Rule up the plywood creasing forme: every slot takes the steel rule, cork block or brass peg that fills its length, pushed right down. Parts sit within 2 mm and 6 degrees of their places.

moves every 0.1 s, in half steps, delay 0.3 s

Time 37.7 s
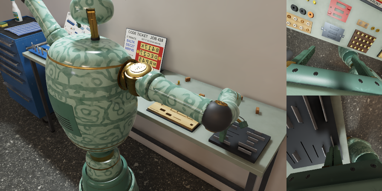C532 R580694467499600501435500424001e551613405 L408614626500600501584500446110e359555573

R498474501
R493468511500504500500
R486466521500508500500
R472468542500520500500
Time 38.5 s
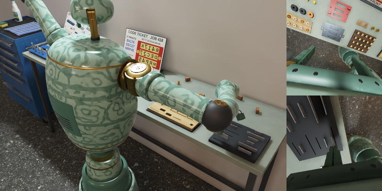C532 R577685472500600501429501429001e552613405 L408614626500600501584500446110e359555573

R445496586500558500500e547478587
R445498586501558502500e541480589
R444500584501558502500e535484597
R444498584503558500500e527482603
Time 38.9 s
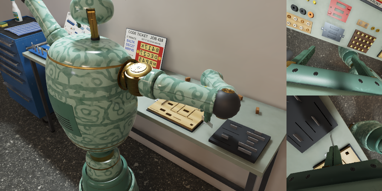C532 R564682492500600500406500466001e564608424 L408613626500600501584500446110e359555573

R442498585503558500500e521480605
R444500584501558502500
R445500586501558502500
R446504584501556502500
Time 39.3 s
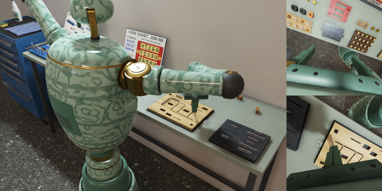C532 R551682511500600500400500510001e571604447 L408614626500600501584500446110e359555573

R451508574503552500500
R461514558503540500500
R475520540501526502500
R489522519501514502500
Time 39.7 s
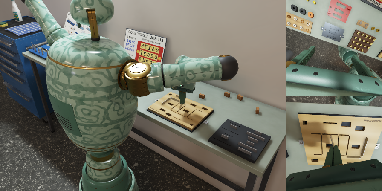C532 R540683527499600499411500546001e571602466 L408614626500600501584500446110e359555573

R496520505
R500512500
hold
hold
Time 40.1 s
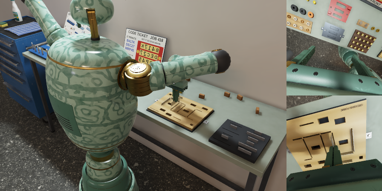C532 R534687536499600499423500564001e569603478 L408614626500600501584500446110e359555573

hold
R500502500
R500506500
R499510498
R499510498
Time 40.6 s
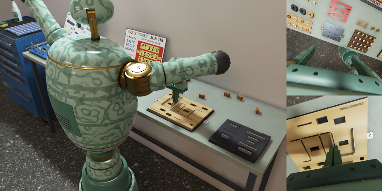C532 R534689536499600500423499564001e569605478 L408614626500600501584500446110e359555573

R500510500502502499500
R500510500
R499510498500500500500
R500510500
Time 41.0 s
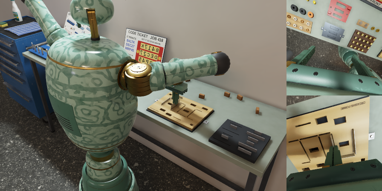C532 R534691536499600500423499564001e569606479 L408614626500600501584500446110e359555573

R500510500
R500510497
R500508497
hold
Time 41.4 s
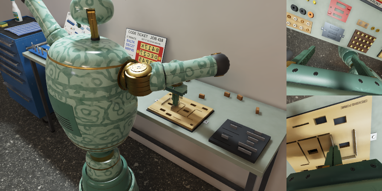C532 R534693536499600500424499565001e569608479 L408614626500600501584500446110e359555573

R500504500
hold
hold
R502502499500500500512
R502500499
